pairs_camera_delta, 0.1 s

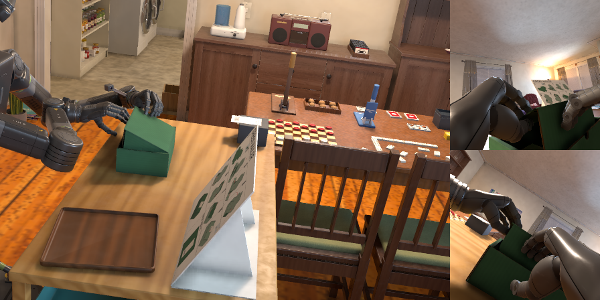R -350 -80 1917, 67 62 42, 73 -65 -20, 49, tips 15 14 125, 21 79 125, 4 78 125, -13 79 122, -27 82 109. L -267 -124 1945, 18 72 -67, -65 60 47, 2, tips 13 -36 123, 21 -51 123, 1 -54 124, -13 -59 120, -27 -58 109. Base. Camera 779, 12 -92 -38

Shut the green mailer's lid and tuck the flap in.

R: position x=+3 y=+1 z=+1 rotation rx=-0.1 ry=+0.0 rz=+0.0 grip=+2 thumb thumb_x=+0 thumb_y=+0 thumb_z=+0 index index_x=+0 index_y=+0 index_z=+0 middle middle_x=+0 middle_y=+4 middle_z=+1 ring ring_x=-1 ring_y=+4 ring_z=+0 little little_x=+0 little_y=+0 little_z=+0 | L: position x=-1 y=+2 z=+2 rotation rx=+0.2 ry=+0.0 rz=+0.7 grip=-2 thumb thumb_x=+1 thumb_y=-19 thumb_z=-7 index index_x=-1 index_y=+7 index_z=-3 middle middle_x=+4 middle_y=+13 middle_z=-8 ring ring_x=+0 ring_y=+0 ring_z=+0 little little_x=+0 little_y=+1 little_z=+1 | base forward=+0 left=+0 turn_left=+0.0
